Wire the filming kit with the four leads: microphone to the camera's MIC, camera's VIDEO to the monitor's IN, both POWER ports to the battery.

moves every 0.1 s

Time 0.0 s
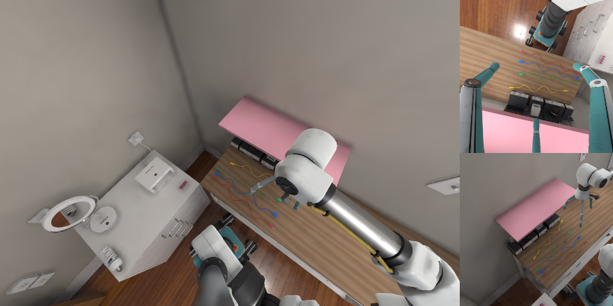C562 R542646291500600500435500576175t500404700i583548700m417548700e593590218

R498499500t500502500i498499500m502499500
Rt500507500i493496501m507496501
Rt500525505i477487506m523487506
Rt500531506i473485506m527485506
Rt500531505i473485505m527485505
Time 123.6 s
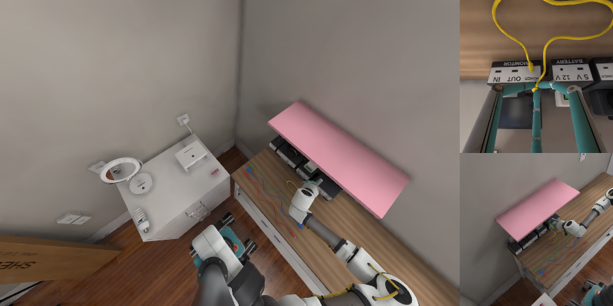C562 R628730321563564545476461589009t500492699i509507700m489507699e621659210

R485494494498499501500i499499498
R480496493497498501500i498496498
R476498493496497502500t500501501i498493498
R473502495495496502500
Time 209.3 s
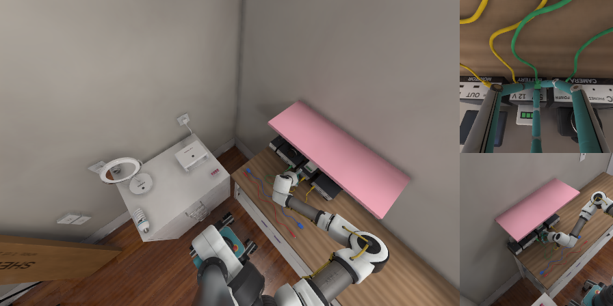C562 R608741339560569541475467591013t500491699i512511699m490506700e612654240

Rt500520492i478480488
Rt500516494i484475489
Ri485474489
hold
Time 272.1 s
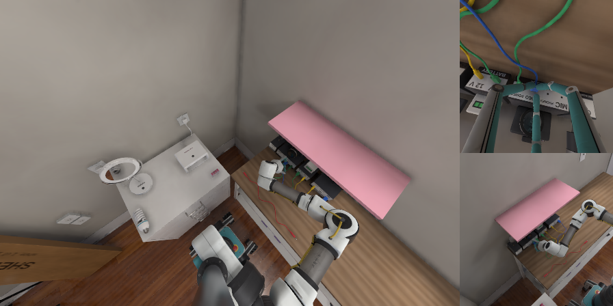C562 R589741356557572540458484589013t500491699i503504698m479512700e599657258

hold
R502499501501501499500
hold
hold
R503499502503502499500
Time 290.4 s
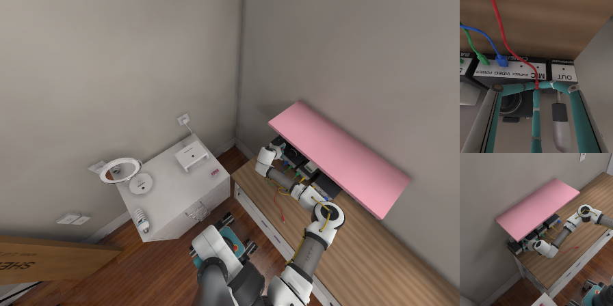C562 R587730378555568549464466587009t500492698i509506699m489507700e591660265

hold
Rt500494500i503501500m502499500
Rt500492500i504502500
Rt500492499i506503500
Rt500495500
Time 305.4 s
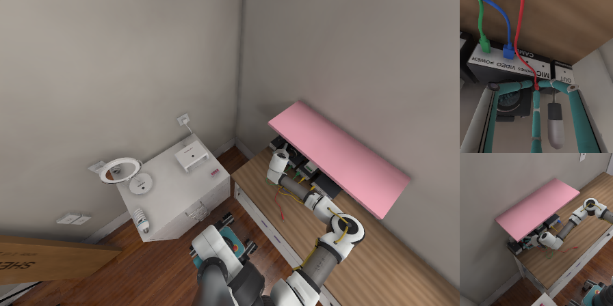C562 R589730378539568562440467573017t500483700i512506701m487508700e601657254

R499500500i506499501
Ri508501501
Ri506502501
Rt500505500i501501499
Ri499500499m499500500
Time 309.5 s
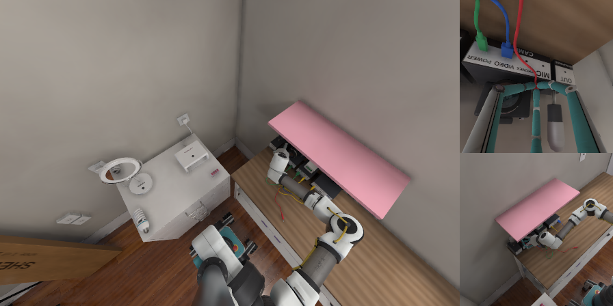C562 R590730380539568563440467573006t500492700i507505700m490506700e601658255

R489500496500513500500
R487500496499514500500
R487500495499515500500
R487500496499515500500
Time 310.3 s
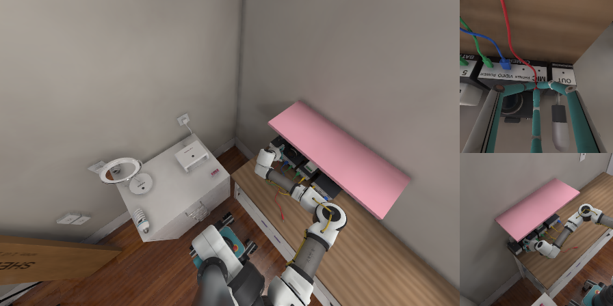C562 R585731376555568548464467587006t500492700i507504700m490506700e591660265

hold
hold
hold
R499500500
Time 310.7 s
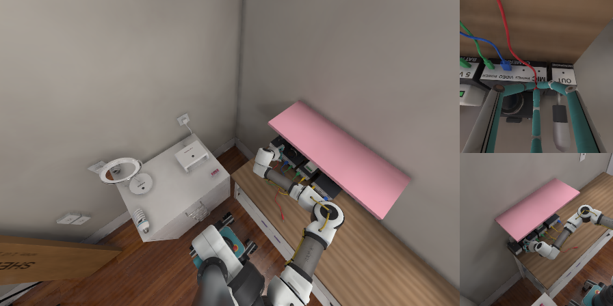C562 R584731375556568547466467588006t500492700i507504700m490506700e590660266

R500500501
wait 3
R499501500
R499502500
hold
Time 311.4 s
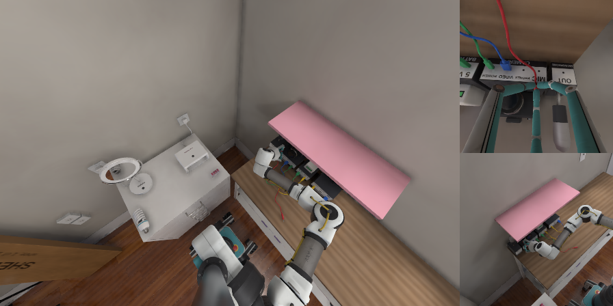C562 R585731376556568547466467588006t500491700i507504700m490506700e590661266

Rt500503499m500499499
Rt500505499i497493498m501499499
hold
Rm502498499
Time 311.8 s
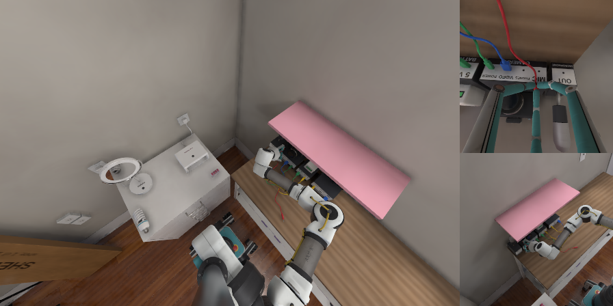C562 R585731376557568547466467588006t500491700i507504700m490506699e591661266

Rt500506499m503498499
Rt500497499i503502499m504498499
Rm504498500
Ri503501499m503499500
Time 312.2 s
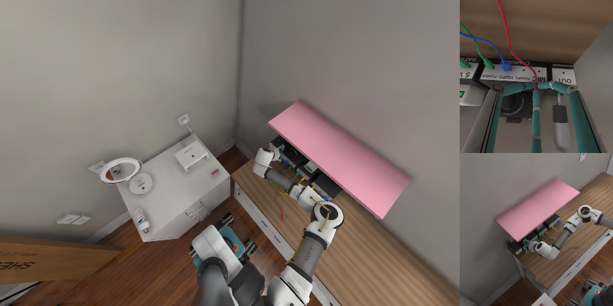C562 R585731376557568547466467588009t500489699i509506699m491505699e590661266

Rt500496500i504501501m503500501
Rt500496501i502501501
Rm503499500
Ri499500500
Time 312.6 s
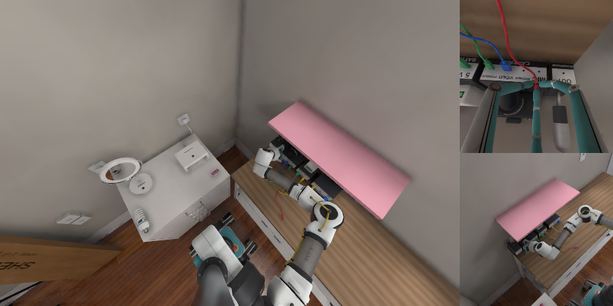C562 R585731376557568547466467588014t500485700i512507700m490506701e590661266

hold
Rm503499500
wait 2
Rt500504500i496497500
hold
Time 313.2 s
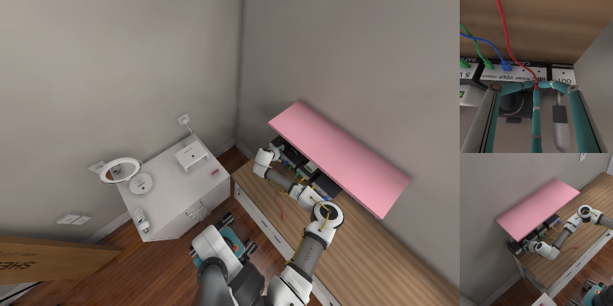C562 R585731376557568547466467588012t500486700i510506700m490506701e590661266

Rt500504500i496497500
Rt500505499i496498499
Rt500505499i494497498
Rt500505499i493496498
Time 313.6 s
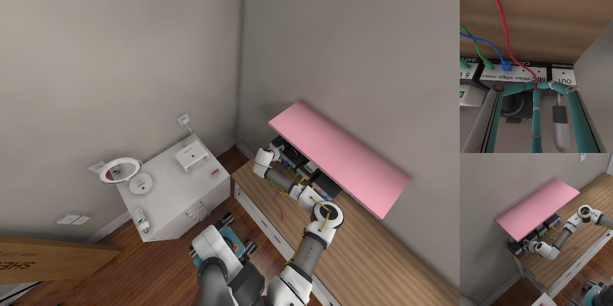C562 R585731376557568547466467588008t500491700i507505700m490506701e590661266

Rt500505499i493495497
Rt500506499i494494497
Ri495494497
hold
hold
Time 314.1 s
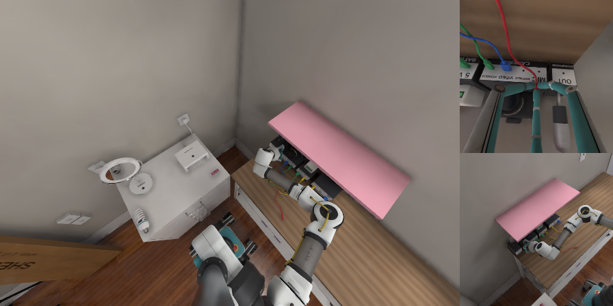C562 R585731376557568547466467588007t500492701i507505700m489507702e590661266

hold
Rt500506497i495495497
Rt500507497i494493497
Rt500508497i495492497
Rt500508497m503499499
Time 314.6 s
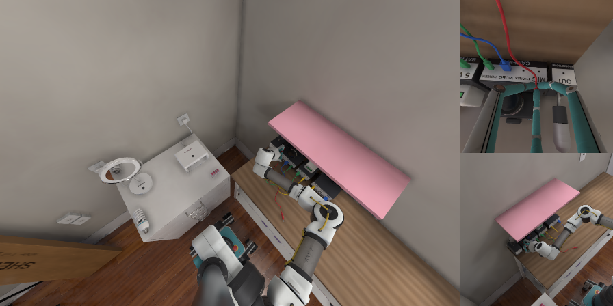C562 R585731376557568547466467588007t500492700i507505700m489507702e590661266

Ri496491497
hold
hold
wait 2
Rt500507498m498500499
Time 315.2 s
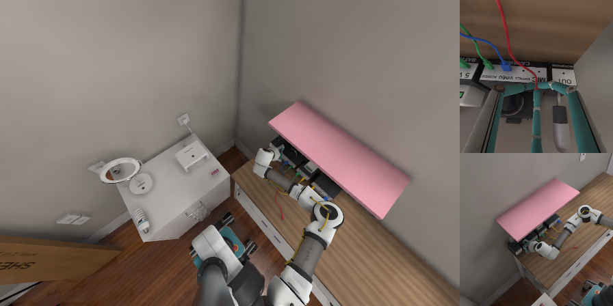C562 R585731376557568547466467588007t500493700i507505700m489507701e590661266

Rt500508497
hold
hold
Rt500508497m499500500
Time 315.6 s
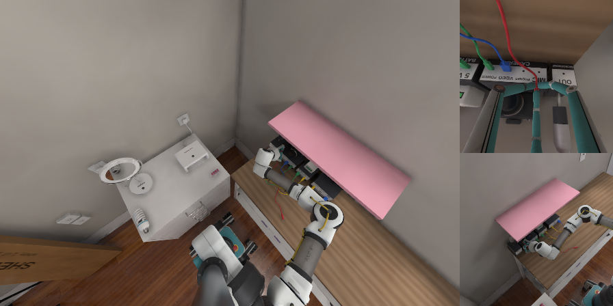C562 R585731376556568547466468588008t500493699i507505700m488508700e590661266

hold
hold
hold
hold
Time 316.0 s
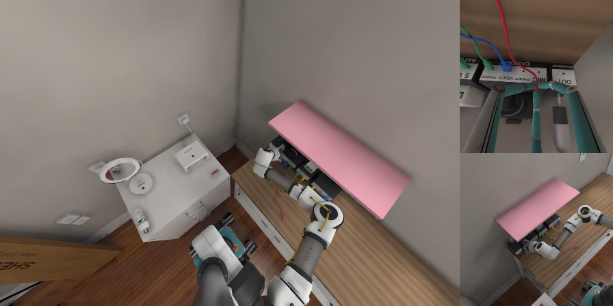C562 R585731376556568547466468588008t500493699i508506700m487508700e590661266

Rt500505499m497502499
Rt500506499
hold
Rt500508497m496502500
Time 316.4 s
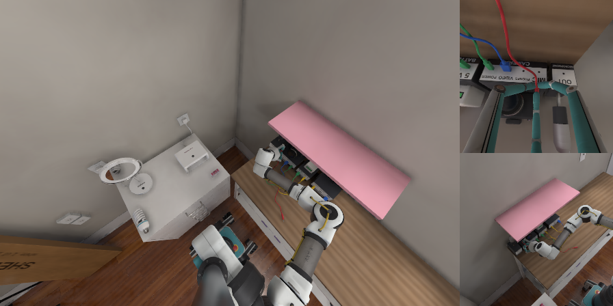C562 R585731376556568547466468588011t500493700i508505700m484509699e590661266

Rm496502500
Rm495502500
hold
hold
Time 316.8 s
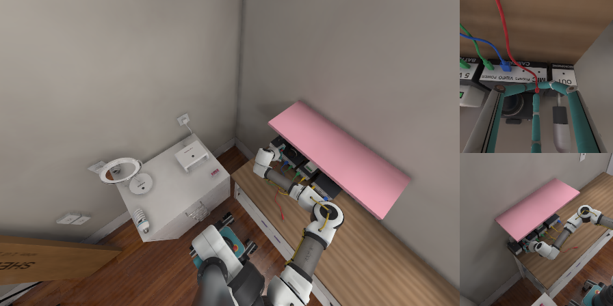C562 R585731376556568547466468588014t500494699i508506700m479512699e590661266

hold
R494497496
R488494492499501500500
R481494487499501501500e499495501
R477497484499502501500e498496502
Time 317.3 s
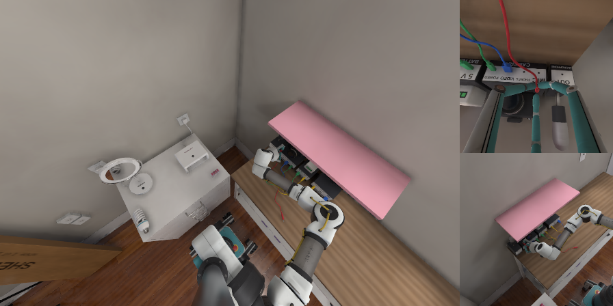C562 R582730373556569546467468589014t500494699i508506700m478512699e590660266

R476504484499502501500
R478512485498502501500
R484520491498502502500
R490525495
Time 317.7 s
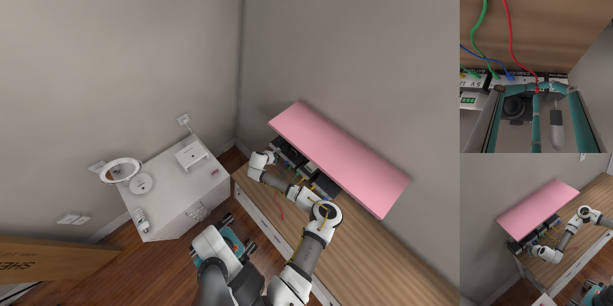C562 R575733369556570544469469590014t500494699i508506700m478512699e589661267

R497525500499502502500
R501521502
R502514502499501501500
hold
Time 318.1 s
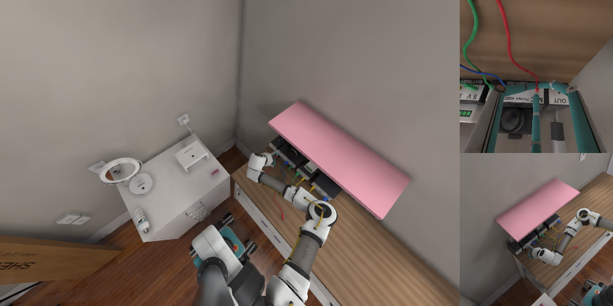C562 R575741369556572542471469591014t500494699i508506700m478512699e588666267

hold
hold
hold
R499500501503500496500
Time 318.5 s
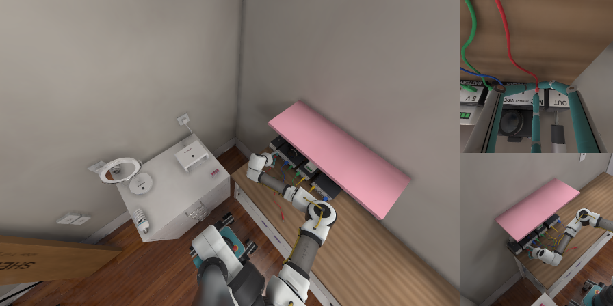C562 R575742369556572542471469591014t500494699i508506700m478512699e588666267

R499501501505500493500
R498501501505500493500e496502503
R498500500
hold
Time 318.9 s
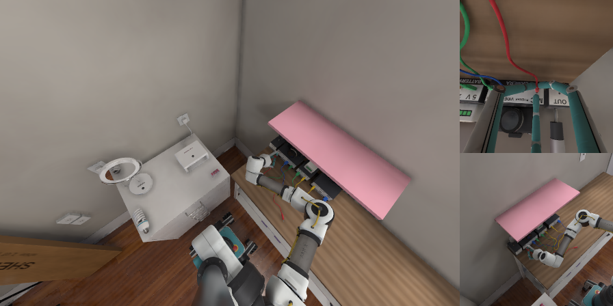C562 R575742369560566545469467589014t500494699i508506700m478512699e587667268

hold
hold
R500499501t500503499m498502500
R502499501t500505498
R503499502t500507497m499501500
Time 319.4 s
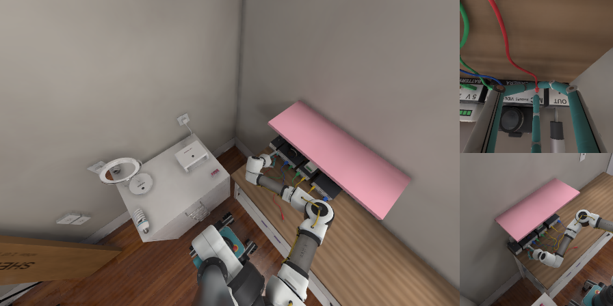C562 R576742369560566545469467589016t500493700i508505700m477513700e587667268

R503499502t500510496
R503498503t500510496
R502498503
hold
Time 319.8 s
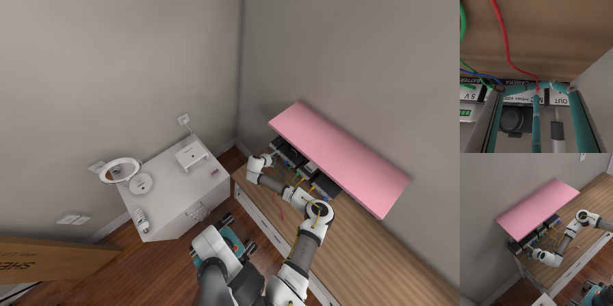C562 R577742370560566545469467589016t500495698i509506700m477513700e587667268

hold
R501499501
hold
hold
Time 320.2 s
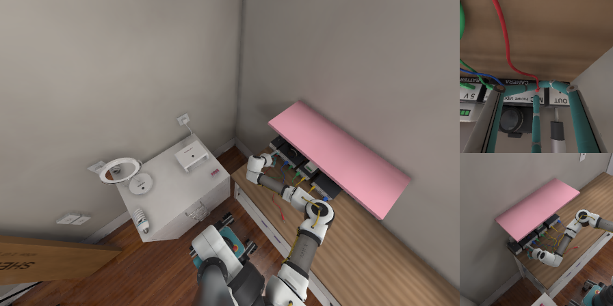C562 R577742370560566545469467589016t500496698i510505700m477513700e587667268

Rt500500502m505497501
Rt500501502
Rt500502501m505497500
Rt500506498m506496499
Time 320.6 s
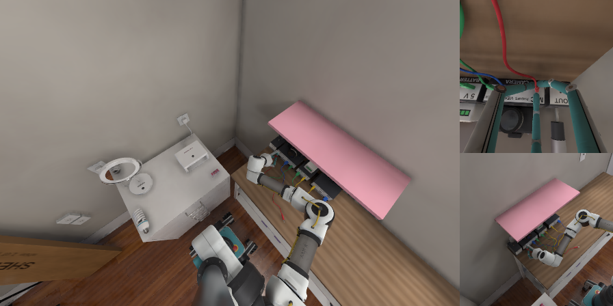C562 R577742370560566545469467589010t500495700i507499699m482511700e587667268

Rt500506497i496496498m507496499
Rt500503498i497496498
Rt500501498m506497499
Rt500501499m507497499
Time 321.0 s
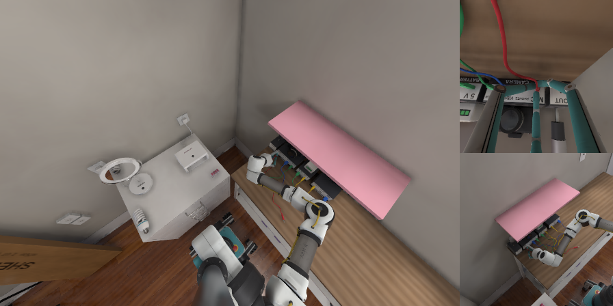C562 R577742370560566545469467589008t500494699i508498699m486508700e587667268

Rm507497499
Rm507497498
Rm508497498
Rm509497497
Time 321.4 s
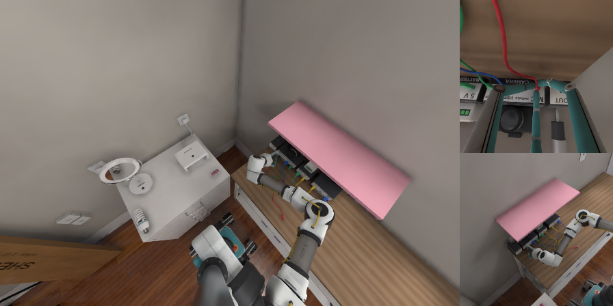C562 R577742370560566545469467589008t500493699i509497699m487507700e587667268

hold
hold
Rt500503499i494497498m509496497
Rt500501500i496506501m504499498
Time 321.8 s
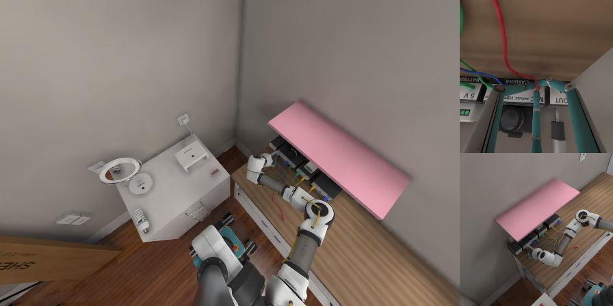C562 R577742370560566545469467589008t500494699i509497699m488507700e587667268

Rm502500498
Ri494505501m499501498
Ri492504500m498501500
Rt500499500i491503499m497501501
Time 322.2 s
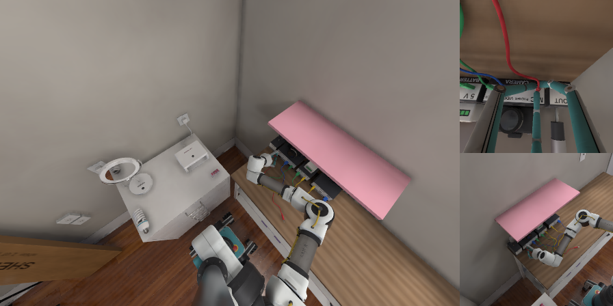C562 R577742370560566545469467589007t500494699i508503701m487509698e587667268

Ri496501498m498500502
Ri498501498m500498501
Ri500501498m502497501
Rm504497500
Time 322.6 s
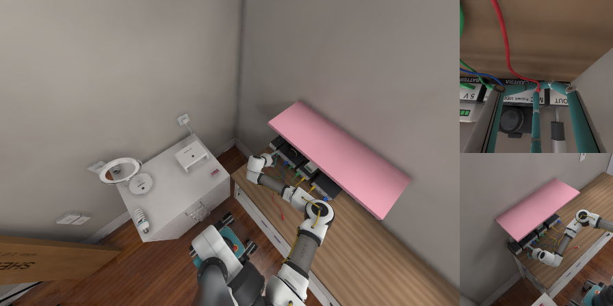C562 R577742370560566545469467589009t500494699i507504700m484508700e587667268

Ri497500498m505498500
Ri495498498m506500499
Ri492497498m507501498
hold
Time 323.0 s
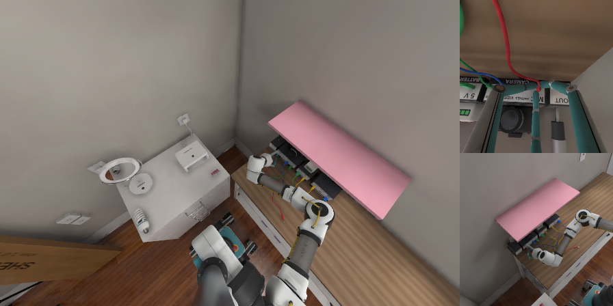C562 R577742370560566545469467589008t500494699i508503699m485507701e587667268

hold
hold
hold
R498500500
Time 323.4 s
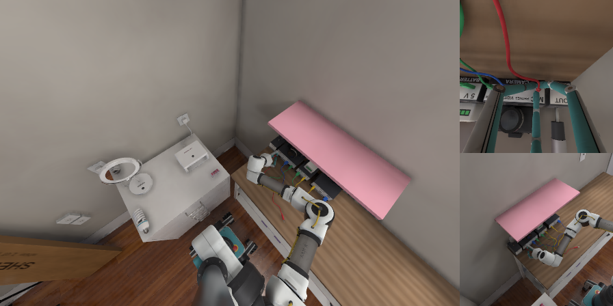C562 R577742370560566545469467589008t500493699i506503700m486508700e587667268

hold
hold
Rt500498500i501500500m495503500
Ri500499500m496503499
